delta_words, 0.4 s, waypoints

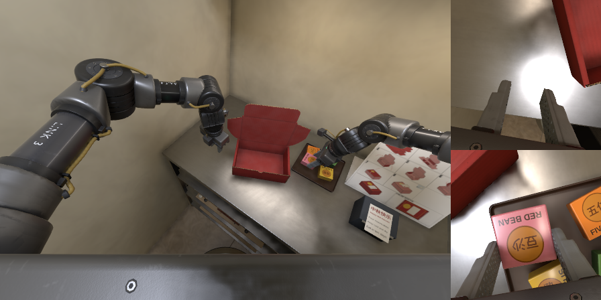R 392 663 415, -24 95 19, 62 0 79, 57. L -39 592 441, 2 99 13, 74 7 -67, 34. Base. Head 0 54. Camera 1593, 0 81 58, 100 0 0

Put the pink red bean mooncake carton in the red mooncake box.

R left 40 up 43 near 9 cw 15 close 6 L near 1 B500500500 E501500
